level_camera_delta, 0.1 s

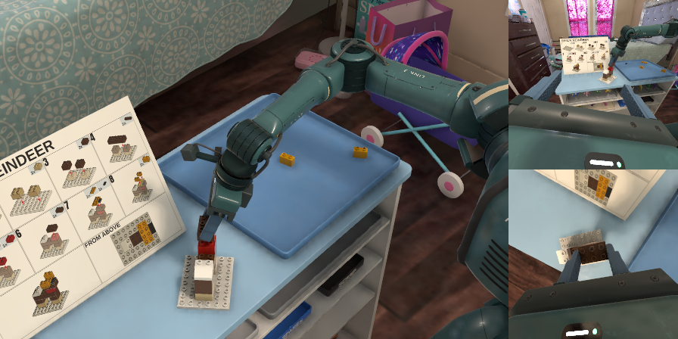R -69 920 925, -35 94 1, 5 0 100, 46. L 127 773 447, -61 7 79, 77 24 58, 110. Base. Camera 1039, 1 65 76, 100 -2 0

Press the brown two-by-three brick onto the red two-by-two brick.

R500501500500500500490 B500500500
